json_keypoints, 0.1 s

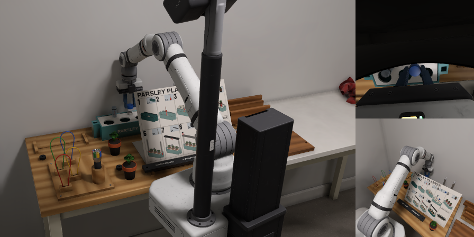R 732 -26 117, 0 0 -100, -18 -98 0, 31. Base. Camera -875 784 984, 74 -50 -46, -55 -84 3
{"arm": {"points": [731.0, -26.4, 237.2, 736.1, -1.6, 117.2, 727.0, -51.3, 117.2]}, "base": [0.0, 0.0, 0.000]}

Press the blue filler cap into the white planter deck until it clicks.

{"arm": {"points": [731.0, -26.0, 237.2, 733.4, -16.1, 117.2, 729.8, -36.0, 117.2]}, "base": [0.0, 0.0, -0.001]}
